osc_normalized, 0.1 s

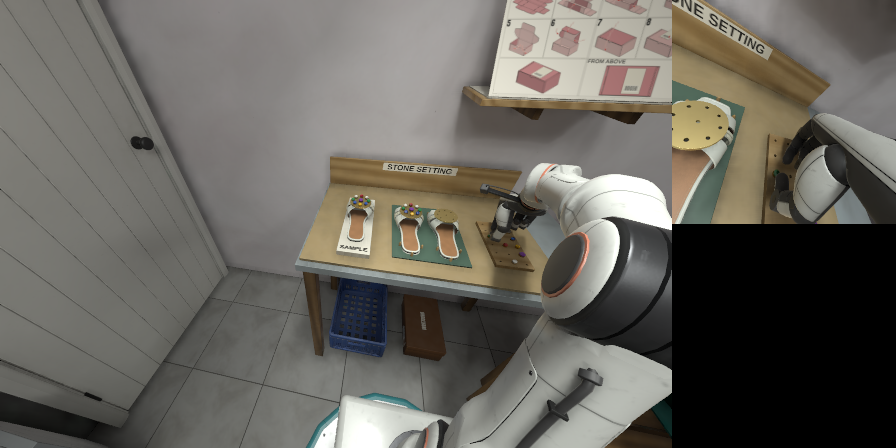R 665 -249 860, 0 0 -100, 92 -39 -1, 7, tips 24 47 155, 25 88 157, 9 62 105, -14 57 94, -30 55 85. Base. Camera 25 171 1364, 76 14 -64, 18 -98 0

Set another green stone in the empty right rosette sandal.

[0.000, 0.000, 0.000, 0.000, 0.000, 0.000, 0.90, 0.000, 0.000, 0.000, 0.000, 0.000, 0.000, 0.000, 0.000, 0.000, 0.000, 0.000, 0.000, 0.000, 0.000, 0.000, 0.000, 0.000, 0.000]
